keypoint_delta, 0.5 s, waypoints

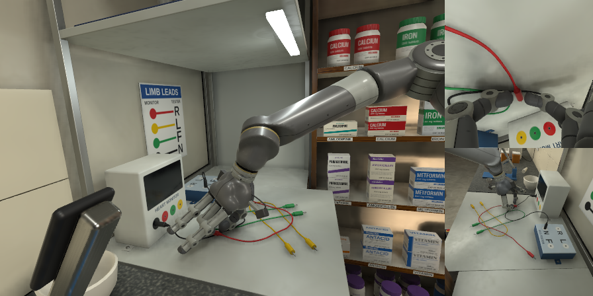R -38 335 583, -42 89 17, -72 -21 -67, 17, tips 0 -22 158, 30 124 158, 0 19 160, -30 120 161. Base. Camera 352, -1 19 98, 100 6 0

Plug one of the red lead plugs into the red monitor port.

R502503495500497512496497503t500498500i500500500m500502500r500506495 B500500500
